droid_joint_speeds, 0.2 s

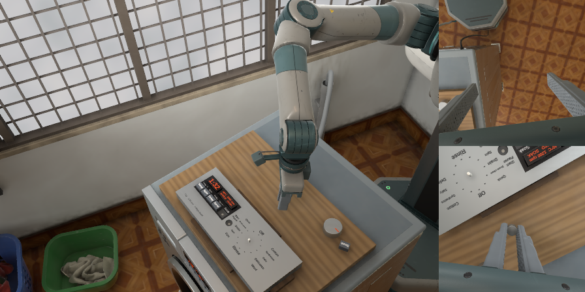R joints 112 23 -117 79 -72 77 93, 716 -161 96, 7 -7 -100, -67 -74 0, 17. L joints 120 49 -90 110 -64 104 -116, 508 262 268, 0 0 -100, 0 100 0, 128. Torso joints 710. Camera 1179 242 1049, -37 -53 -76, -76 64 -8

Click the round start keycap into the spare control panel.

[-0.28, -0.12, 0.19, -1.01, -0.02, 0.16, -1.86, 1.00, 0.00, 0.00, 0.00, 0.00, 0.00, 0.00, 0.00, 0.00, 0.001]
